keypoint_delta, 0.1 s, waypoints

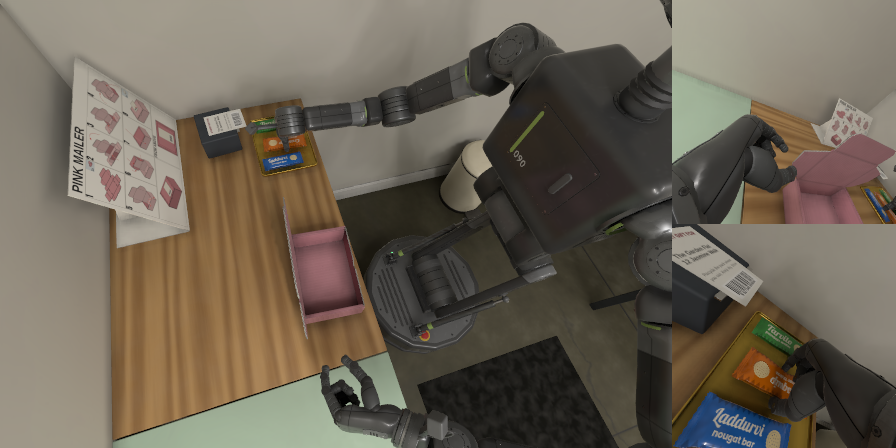R -117 844 700, 1 100 0, -22 0 98, 27, tips 15 17 125, 15 75 126, 7 44 71, -10 40 63, -22 39 57. L 39 660 23, -39 37 84, 91 0 42, 13, tips 15 -27 124, 15 -66 126, 7 -44 75, -10 -40 66, -22 -39 60. Base. Camera 1665, 5 90 43, 100 -6 0

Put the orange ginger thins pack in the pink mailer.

R500455500496500517504500484t501504499i500497500m500500499r500500500l501501499 L499500499505501503497501499t500500500i500500500m500500500r500500501l501500500 B500500500
